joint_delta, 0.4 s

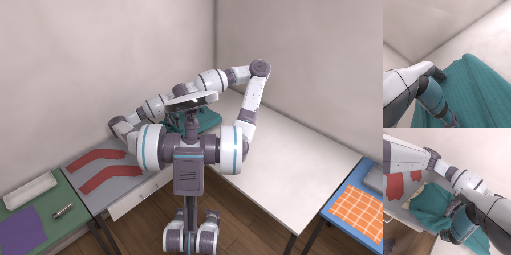R joints 143 20 -86 135 88 -75 71, 390 136 262, -13 -16 -98, 66 72 -21, 40, tips 22 27 153, 30 88 155, 6 88 154. L joints 93 42 -64 111 58 -66 21, 730 48 61, 1 0 -100, -74 67 -1, 119, tips 22 12 152, 30 -130 153, 6 -129 156. Torso joints 370. Base. Camera -788 -133 1292, 74 10 -66, 9 -99 -5

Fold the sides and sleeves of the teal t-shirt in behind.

R500501500500500500499501t500500500i500501500m500499500 L508472497467500496492500t500501500i500500500m500497499 B500500500
